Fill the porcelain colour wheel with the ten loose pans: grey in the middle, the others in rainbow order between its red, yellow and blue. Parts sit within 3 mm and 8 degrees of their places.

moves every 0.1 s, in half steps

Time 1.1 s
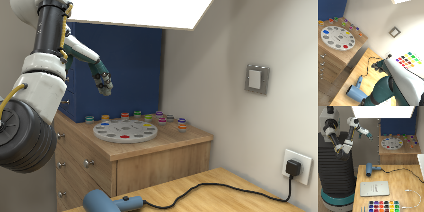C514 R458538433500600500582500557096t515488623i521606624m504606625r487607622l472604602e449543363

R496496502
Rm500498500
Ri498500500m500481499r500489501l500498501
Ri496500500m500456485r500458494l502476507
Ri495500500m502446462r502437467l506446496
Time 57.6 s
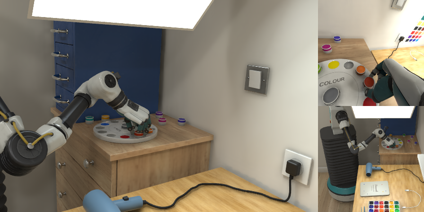C514 R490586505504593538600500491015t515526624i515568625m506545562r490542556l478542551e421579431

Rt500499500i500501500
Rt500498500i500502500
hold
hold
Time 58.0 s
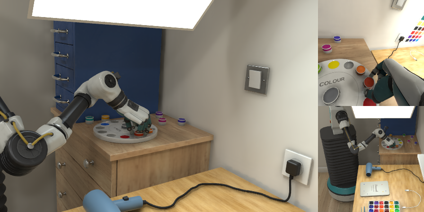C514 R490586505504593538600500491019t515524624i515570625m506545562r490542556l478542551e421579431

Rt500497500i500502500
Rm500499504r500500503l500499503
R499492502t500497500i500502500m500498507r500499504
R501480503t500498500i500502500m500498507r500497504l501498506
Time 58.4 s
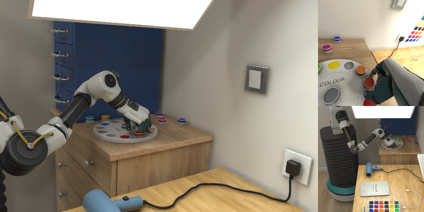C514 R490586505504593538600500491022t515521624i515572625m506544566r490542559l478541553e421579431

R506470510m500500506r500499505
R521468528503504499500m500500505r500500504l500500503
R538472550507510500500r500501503l500500502
R553480571510512499500r500500502l500500502
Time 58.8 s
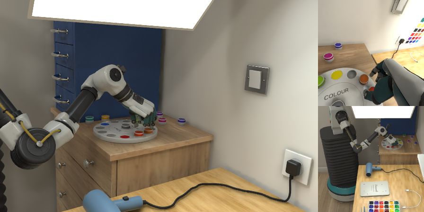C514 R496581512505591540599501487023t515520624i515574625m506543573r490541564l478540558e423580441

R564488584511512497500r500500502
R569494592511512497500
R571496593511512497500r500500501
R570496590512512495500
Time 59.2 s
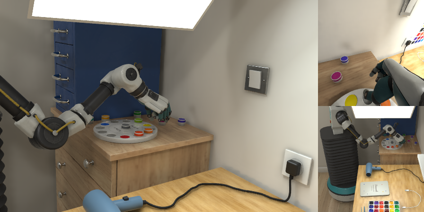C514 R509580530508588546598501480023t515520624i515574625m506543574r490541566l478540559e424578467

R570496590510514494500
R572498591510514494500
R570500590512514495500
R564504581512514495500
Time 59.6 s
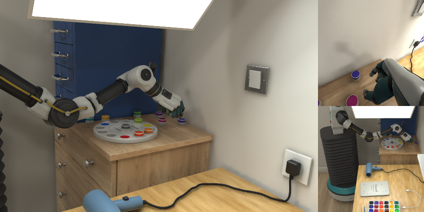C514 R524581548514585551596501471023t515520624i515574625m506543574r490541566l478540559e427567486

R556506570510512494500
R542510555509510493500
R529512538508508495500
R513508517
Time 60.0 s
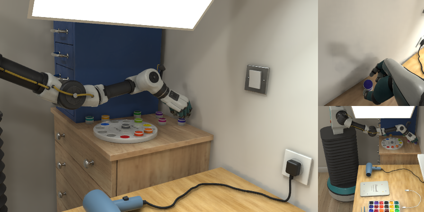C514 R531583558519582554594500467023t515520624i515574625m506543574r490541566l478540559e430554497

R504500505
hold
hold
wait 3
R495498497
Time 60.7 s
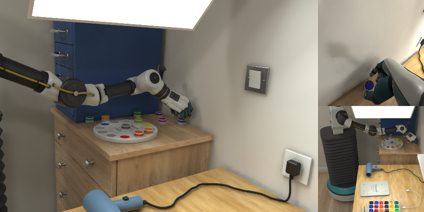C514 R532583559520581555594500466023t515520624i515574625m506543574r490541566l478540559e430552498

hold
hold
hold
R497506501
R496518502
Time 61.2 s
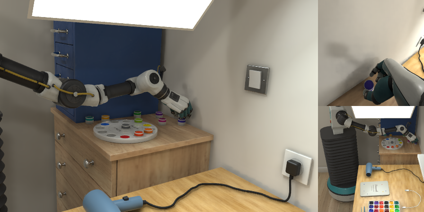C514 R532584559520581555594500465023t515520624i515574625m506543574r490541566l478540559e430552498

R496522502t500504500i500495500
R495518501t500502500i500497500
R496508500t500505499i500495499
Rt500499500i500501500
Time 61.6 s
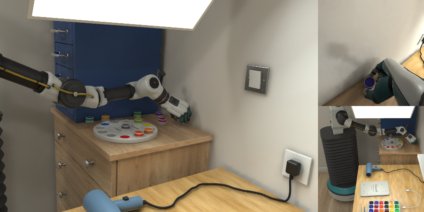C514 R532588559520581555594500466019t515523624i515570625m506543574r490541566l478540559e430553498

Ri500501500
Rt500502501i500497501
R497496498i500496500
Rt500504500i500495500
Rt500501499i500497499
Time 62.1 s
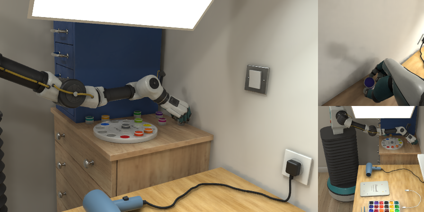C514 R532589559520581555594500466017t515524625i515569626m506543574r490541566l478540559e430552498

Rt501507498i501492498m500500499r500500499
Rt501512497i501487497m500500497r500500497l500500497
R497492498t501515496i502486496l501500497
R494470499t501515497m500500497r500500497
R489450496501498498500m500500497r500500497l501501498
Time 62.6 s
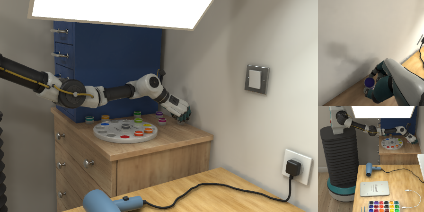C514 R532586559520581555594500465015t515525624i516567625m507543570r490540562l479540556e430553498

R472444488501492498500m500500497l500500498
R453456477500486500500t501511498i501490498m500500497r500500497l500500498
R434468470500482500500m500500497l500500498
R419476464500478500500t501513497i501488497m500500497r500501497l500501498
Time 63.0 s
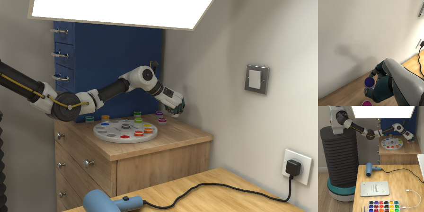C514 R522578555516581557597500474015t515526624i515567626m507543566r490540559l479540553e427563492

R408486460500476500500t501514497i501485496m500500497l500501498
R403490457500476500500m500501498r500501498l500501498
R398496456499474502500
R396496455499474502500t501514496m500501499r499501499l500501499
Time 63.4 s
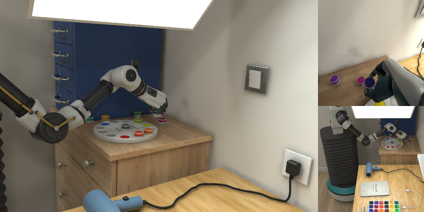C514 R504577546506581558599500490015t515526624i515567625m507544563r490542557l478541551e420577479

R395498454499474502500
R396498455500474500500
R395498454500474500500
R396496455500474500500
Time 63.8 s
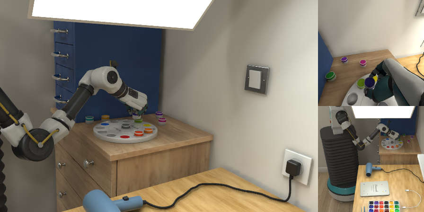C514 R484577537497581559600499506015t515526624i515567625m507545563r490542556l478542551e414586464

R396498455499474502500
R396500455499474502500
R398504456501474503500
R405510460501474503500
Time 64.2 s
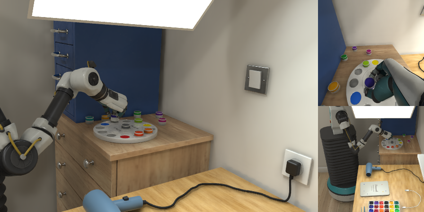C514 R464578528487581557597500522015t515526624i515567625m507545563r490542556l478542551e408589446

R420516467501476503500
R441522477500480500500
R462522485500486500500
R480514495t500509498i502490498r500501499
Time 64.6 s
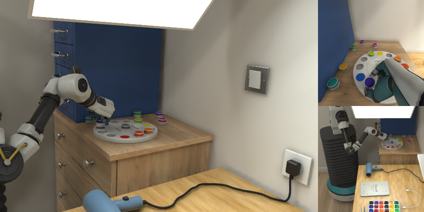C514 R453582523481581555594500534015t515526624i515567625m507545563r490542556l478542551e405588430

Rt499506499i501494499
Rm500500501r500500501l501499501
Rt500506499
Rm500500502
hold
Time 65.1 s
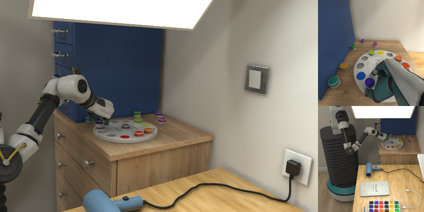C514 R453583523480581555594500534016t514525624i515568626m507545564r490542557l479541552e405588429

R499496502
R501498503
hold
hold
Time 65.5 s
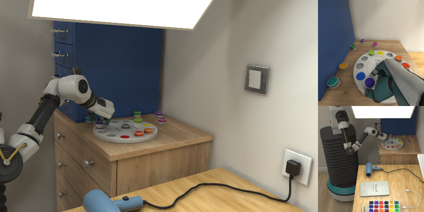C514 R454583523480581555594500534016t514525624i515568626m507545565r490542557l479541552e405588429

hold
R496498502
R496500502
R498504503
R499508502
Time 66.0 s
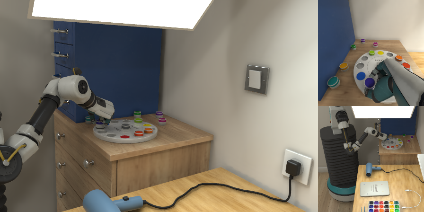C514 R454584524480581555594500534016t514525624i515568626m507545565r490542557l479541552e404588430

R497510501
R497510501
R497510501
hold
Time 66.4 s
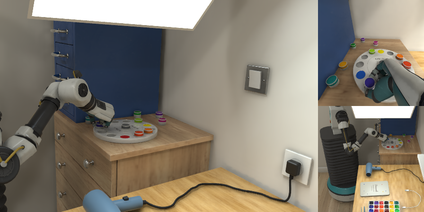C514 R454586524480581555594500534016t514525624i515568626m507545565r490542557l479541552e402589430

hold
hold
Rt502505499i501495499l500500501
Rt500502500i500498500l500500501
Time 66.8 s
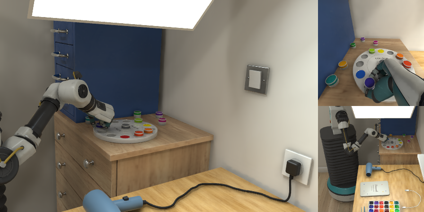C514 R454586524480581555594500534016t515525624i515568626m507545565r490542557l478541552e402589430

Rt500499500i500501500l500500499
Rt499497500i500503500l500500499
hold
Rt500498500i500502500
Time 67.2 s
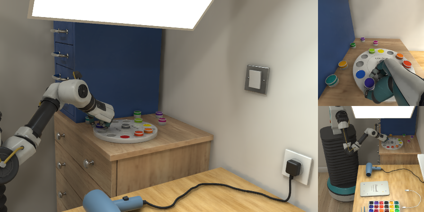C514 R454586524480581555594500534021t514522624i515571626m507545565r490542557l478541552e402589430

Rt501500500m500499504r500500502l500500502
Rm500500506r500500504l500499503
Rt501498500i500503500m500500506r500499504
Rm500500502l501498504
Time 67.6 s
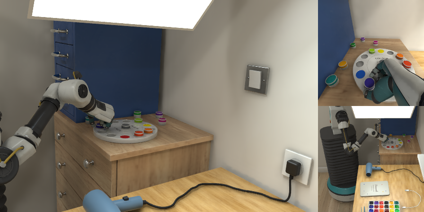C514 R454586524480581555594500534022t515521624i515573626m507544571r490541561l478540555e402589430

R498494503m500500502r500500502
R497482505m500499503r500500502l501499503
R494470510498496499500r500500502
R483468529497486498500r500500502l500500502
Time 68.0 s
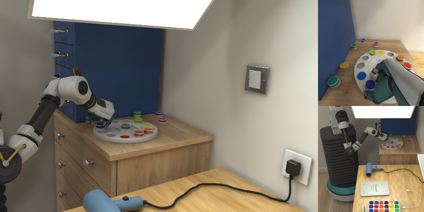C514 R453584524480581555594500535024t515520624i515574626m507543574r490541563l479539558e403589432

R471472553495474497500
R459480578492466498500r500499501
R452488590490464497500r500499501
R448496592490462494500
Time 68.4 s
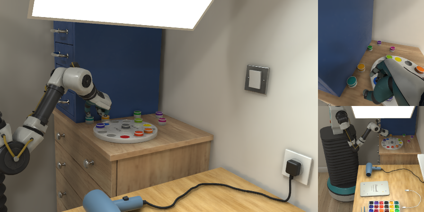C514 R445581539470584545584500555024t515520624i515574626m507543574r490541565l478539559e398593458

R453504584491462492500
R463508564492470493500r500500501
R475510543496478495500
R485506521
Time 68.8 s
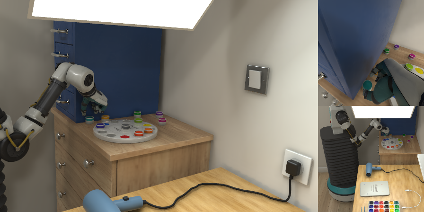C514 R438583550466587535571500570024t515520624i515574626m507543574r490540566l478539559e389592478

hold
R497498501500500500500
hold
hold
R497508498
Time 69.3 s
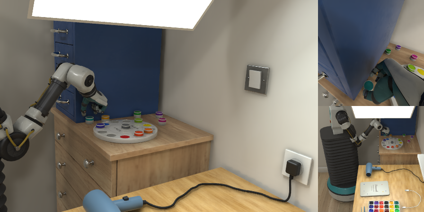C514 R438583551466587534571500570024t515520624i515574626m507543574r490540566l478539559e389591479

R496520495t500501500i500497499
R496526495t500505499i500492498m500501499r500500499
R497520498t500501500i500499500m499501500r500499500
R498512499t500505500i500496500r500500499
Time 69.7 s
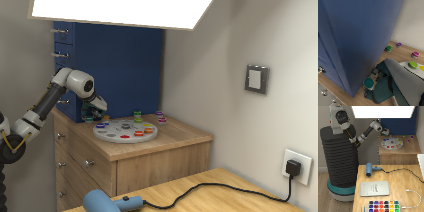C514 R438588550466587534571500570020t515522624i515570625m506544574r490540566l478539559e387593476

Rt500499501i500502501m500500501r500500501
Rt500499500i500501500
Rt500505500i500495500
Ri500495500
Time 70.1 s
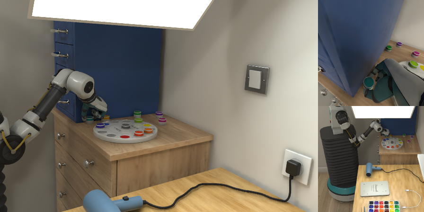C514 R438588550466587534571500570017t515525625i515569626m507544574r490540567l478539559e387593475

Ri500495500
Rt500504499i500496499r500500499
Rt500509497i501490497m500500498r500500497l501501498
Rt501514496i502485496m500500497
R497492501m500500497r500500497l501501497
R500472500t501515496m500500497r500500497
